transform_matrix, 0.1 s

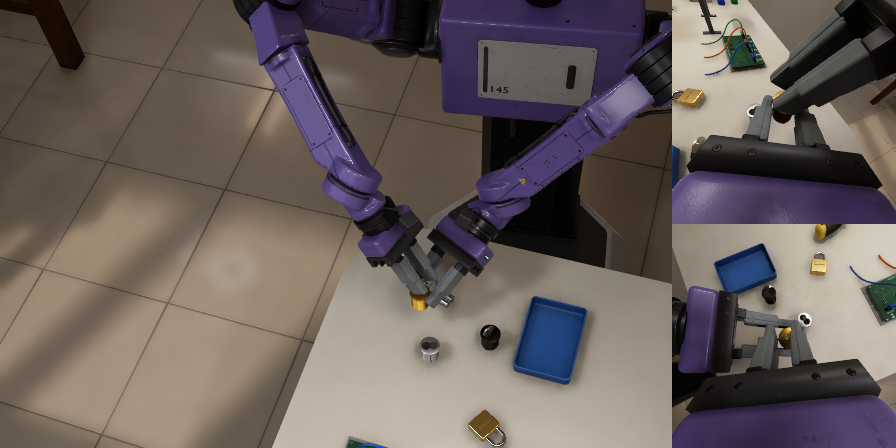R 524 -135 141, 31 55 -78, 92 -38 9, 21. L 524 -134 103, 77 -52 -38, -58 -82 -4, 33. Camera 1318 47 1509, -53 -21 -82, -21 97 -11
right matrix: 0.243 0.921 0.305 0.524 0.745 -0.379 0.549 -0.135 0.621 0.094 -0.778 0.141; gripper: 0.021
left matrix: 0.287 -0.576 0.766 0.524 -0.253 -0.816 -0.519 -0.134 0.924 -0.045 -0.380 0.103; gripper: 0.033

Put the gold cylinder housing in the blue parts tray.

right matrix: 0.245 0.921 0.304 0.524 0.746 -0.379 0.548 -0.135 0.620 0.092 -0.779 0.142; gripper: 0.015
left matrix: 0.282 -0.576 0.768 0.523 -0.250 -0.816 -0.521 -0.134 0.927 -0.045 -0.374 0.105; gripper: 0.027
